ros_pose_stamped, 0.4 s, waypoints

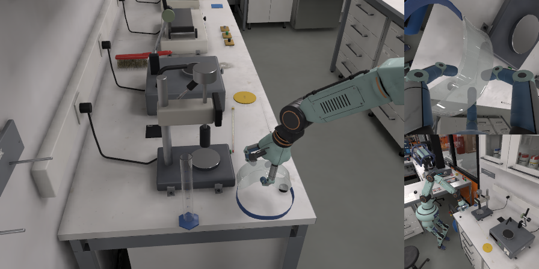R 543 -15 997, 34 1 -94, 68 -70 24, 42, tips 0 -36 136, 22 14 131, -21 13 131. Camera 161 690 1740, 52 -60 -61, -76 -65 -1
pose: {position: {x: 0.5434, y: -0.0151, z: 0.9974}, orientation: {x: 0.906, y: 0.385, z: 0.162, w: 0.061}}
gripper: {position: 0.0423}
thumb: {thumb_x: 0.0000, thumb_y: -0.0361, thumb_z: 0.1363}
index: {index_x: 0.0221, index_y: 0.0143, index_z: 0.1314}
middle: {middle_x: -0.0212, middle_y: 0.0132, middle_z: 0.1312}

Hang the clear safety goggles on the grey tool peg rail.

pose: {position: {x: 0.5403, y: -0.0148, z: 1.0153}, orientation: {x: 0.908, y: 0.385, z: 0.159, w: 0.056}}
gripper: {position: 0.0273}
thumb: {thumb_x: 0.0000, thumb_y: -0.0247, thumb_z: 0.1308}
index: {index_x: 0.0211, index_y: 0.0063, index_z: 0.1297}
middle: {middle_x: -0.0213, middle_y: 0.0071, middle_z: 0.1302}
